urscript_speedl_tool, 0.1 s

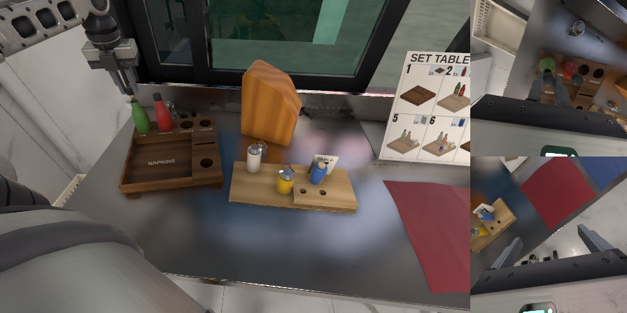R 383 219 63, 23 90 37, 85 0 -53, 110. L -297 294 535, -1 100 9, 99 -1 15, 22. Base. Head 32 47. Camera 475, 0 73 68, 100 0 0

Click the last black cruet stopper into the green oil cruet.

speedl(in_tool([0.000, 0.000, 0.000, 0.00, 0.00, 0.00]), a=5) # right
rq_move(0) # right
speedl(in_tool([0.000, 0.000, 0.000, 0.00, 0.00, 0.00]), a=5) # left
rq_move(227) # left
set_base([0.000, 0.000, 0.00])
set_head([0.00, 0.00])
